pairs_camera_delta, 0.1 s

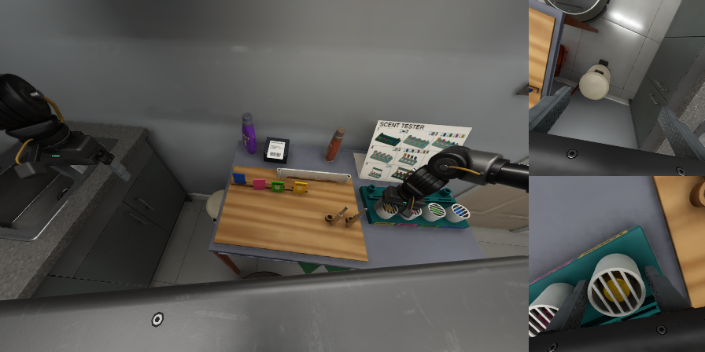R 488 133 701, 0 58 82, -95 -26 18, 70. L -421 1 456, 0 57 82, -100 2 -2, 110. Base. Camera 711, 0 -57 -82

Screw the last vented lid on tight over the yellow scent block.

R: position x=+0 y=+0 z=+0 rotation rx=+0.4 ry=+0.6 rz=+0.9 | L: position x=+0 y=+0 z=+0 | base forward=+0 left=+0 turn_left=+0.0
